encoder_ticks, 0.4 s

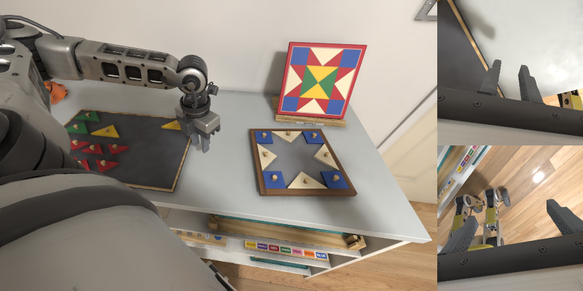R joints -7 106 32 133 -61 96 -130, 274 -296 1059, 0 0 -100, 0 -100 0, 110. L joints 95 77 -107 125 -96 79 46, 342 312 874, 1 0 -100, -3 -100 0, 29. Torso joints 381. Base. Head 39 47. Camera 102 50 1253, 53 43 -74, 63 -78 0
1970,3258,2417,3560,1356,3143,573,110,3134,2925,830,3466,954,2950,2576,29,381,0,0,2048,2492,2587

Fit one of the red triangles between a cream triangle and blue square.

1970,3259,2418,3561,1356,3144,573,110,3151,3211,823,3523,931,2989,2338,29,381,0,0,2048,2491,2587
